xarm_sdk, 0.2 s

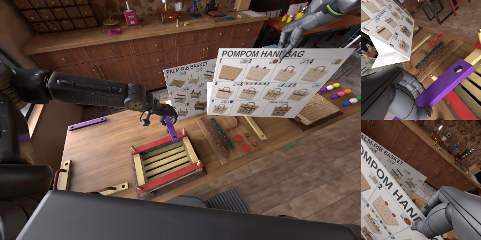R 580 -287 412, -10 -2 -99, 97 24 -10, 0, tips 12 31 104, 16 42 105, 4 39 103, -10 40 101, -22 39 91. L 436 90 160, 0 1 -100, -44 90 0, 22, tips 12 -22 104, 18 -56 105, 3 -56 105, -11 -56 102, -23 -53 92. Base. Camera 128 7 605, 59 6 -80, 10 -99 0
right.set_servo_cartesian([580.2, -287.4, 411.6, -174.1, 0.0, 103.7])
right.set_gripper_position(0)
right.move_thumb(12.1, 30.8, 104.4)
right.move_index(15.6, 41.6, 105.2)
right.move_middle(3.7, 39.2, 103.1)
right.move_ring(-9.8, 40.2, 100.6)
right.move_little(-22.3, 38.9, 91.1)
left.set_servo_cartesian([436.1, 89.9, 159.7, 179.7, 0.3, -154.0])
left.set_gripper_position(229)
left.move_thumb(12.3, -21.6, 104.2)
left.move_index(17.7, -55.7, 105.3)
left.move_middle(3.4, -56.1, 104.9)
left.move_ring(-10.7, -55.9, 102.1)
left.move_little(-22.7, -52.7, 91.9)
base.move(0.0, 0.0, 0.0)

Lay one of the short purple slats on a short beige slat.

right.set_servo_cartesian([580.1, -287.4, 412.6, -174.2, 0.1, 103.7])
right.move_thumb(12.6, 55.7, 92.4)
right.move_index(16.4, 28.3, 99.8)
right.move_middle(4.6, 27.9, 95.4)
right.move_ring(-9.8, 40.1, 100.5)
right.move_little(-22.3, 38.8, 91.1)
left.set_servo_cartesian([388.3, 26.4, 193.2, 179.7, 0.0, -154.7])
left.set_gripper_position(72)
left.move_thumb(12.1, -33.6, 101.3)
left.move_index(17.4, -49.1, 103.4)
left.move_middle(3.5, -52.9, 104.0)
left.move_ring(-10.6, -54.3, 101.7)
base.move(0.0, -0.1, 0.0)
